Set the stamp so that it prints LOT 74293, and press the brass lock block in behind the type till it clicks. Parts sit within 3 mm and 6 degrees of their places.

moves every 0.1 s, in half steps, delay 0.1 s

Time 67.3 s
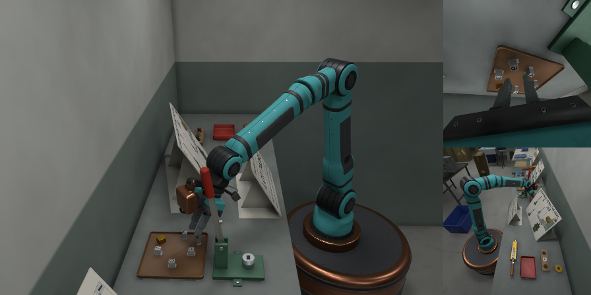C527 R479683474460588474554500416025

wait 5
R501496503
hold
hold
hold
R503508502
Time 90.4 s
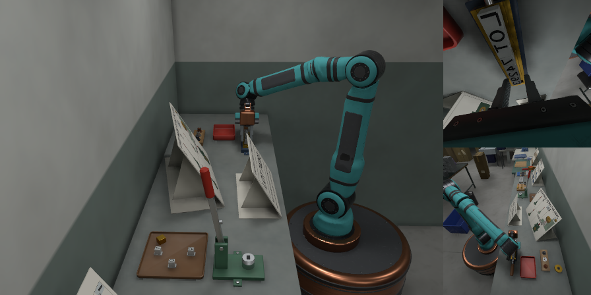C527 R530685638498588452600500496027

R500496500
R500484500
R500468496
R493442476502496502500
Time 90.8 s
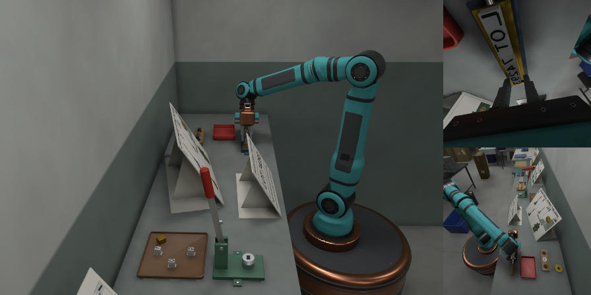C527 R530685638498588453600500496027

R482424453508490502500
R465418423516482507500
R454422401526478514506
R450432387532478520500
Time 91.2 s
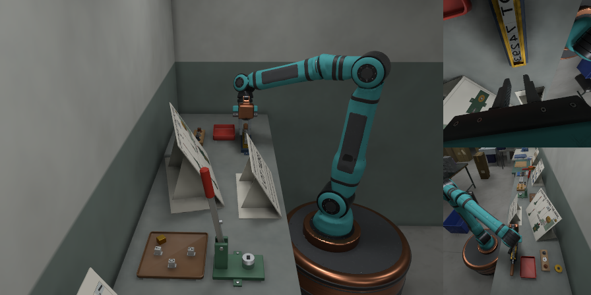C527 R527673631499590457600501501027

R450436385533478526500
R450442385531480529500
R451442383530480532500
R450444378528480535500
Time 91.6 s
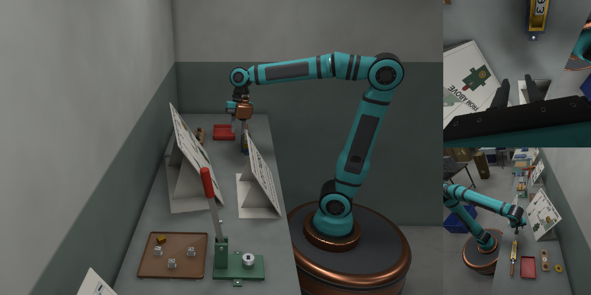C527 R517661610491597476598513517033

R448446370523478536500
R449448363517478531500
R450452358509478526500
R456456354505476517500
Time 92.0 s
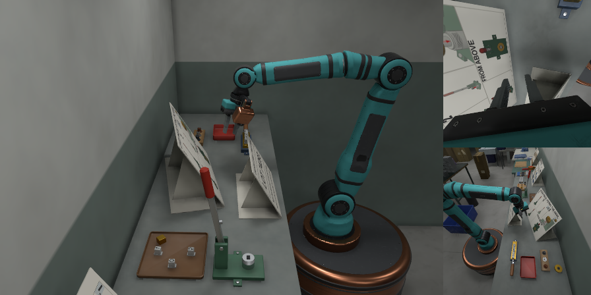C527 R508651587473596490590528533033

R459460349500476511500
R464462346497476505500
R465464346496478503500
R466466345496480502500
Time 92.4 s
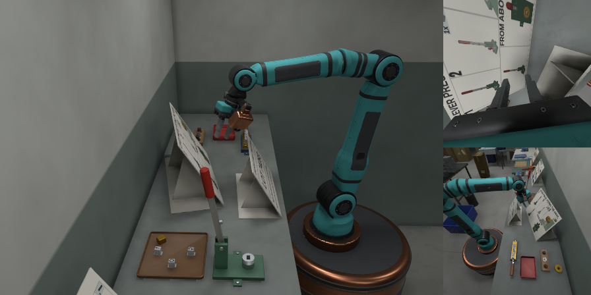C527 R500644559468594488582534546033

R464470344496480502500
R460476345496482502500
R454482349496484502500
R444494351496488499500
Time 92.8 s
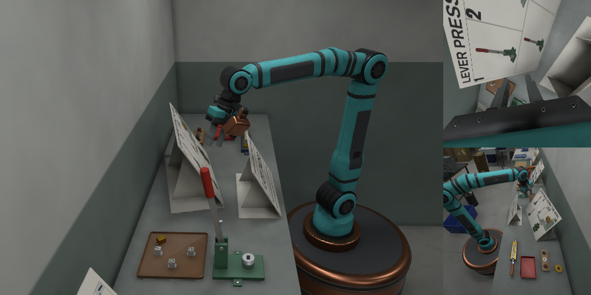C527 R493638531468593483575536556033

R434504357497490498500
R423520366499492492500
R414534378503496484500
R408552392508498478500
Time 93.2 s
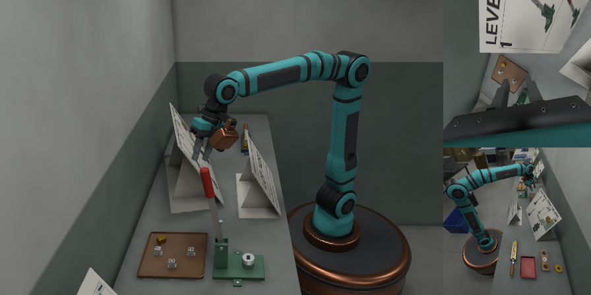C527 R482638504471594481572535560033

R406568403512500473500
R412588419515502473500
R419604432516504474500
R434618451516504477500
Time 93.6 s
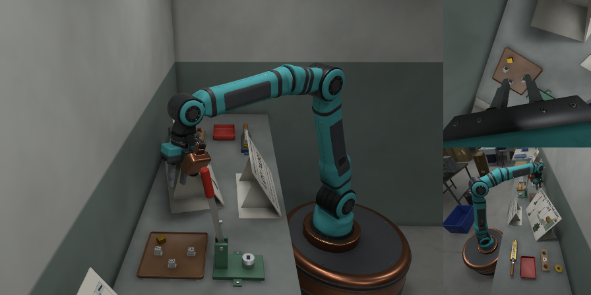C527 R463653484488599489577516562033

R449626464515504481500
R469618478513504487500
R483602489509502495500
R495572496506502499500
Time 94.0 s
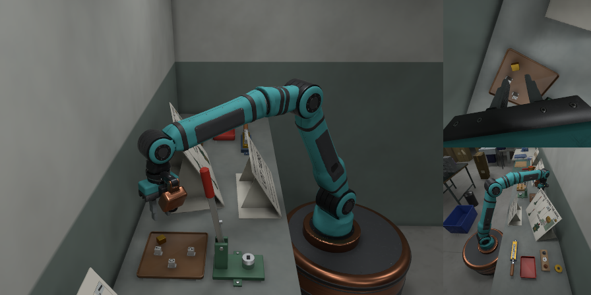C527 R454673477499600498579502561033

R500546500
R500522500
R502508501500500500500
hold
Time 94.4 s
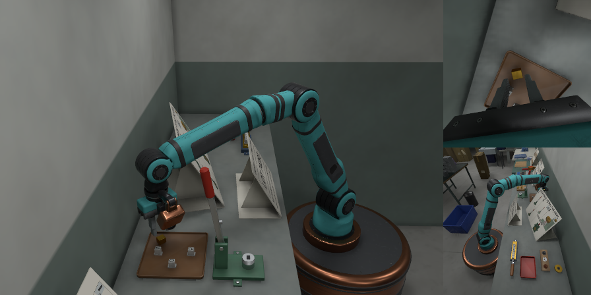C527 R453684477500600500580500560033

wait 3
R500496503
R502496504
R502496504
R502496504
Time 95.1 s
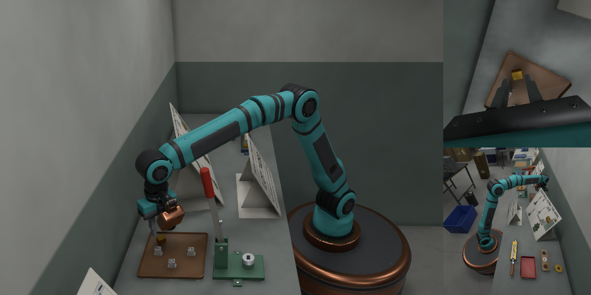C527 R453684477500600500580500560033

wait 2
R502496501
hold
R502504501
R503516502
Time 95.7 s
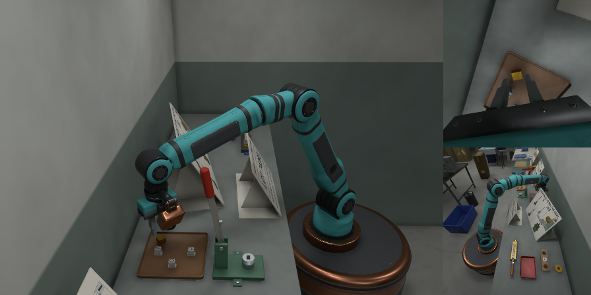C527 R453684477500600500580500560033

R502526504498500499500
R500530503
R500526503
R502518501
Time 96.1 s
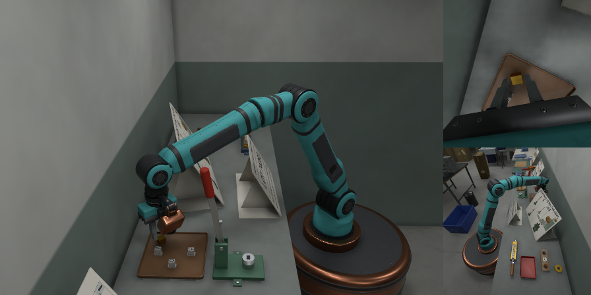C527 R453689477500600500580500560033

R502510501
hold
R502500501
R502496501499500502483
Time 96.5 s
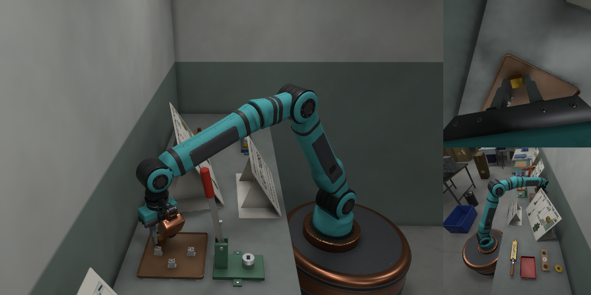C527 R453692477500600500580500560033

hold
R502496501
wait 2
R503490502500500500491
R503480502
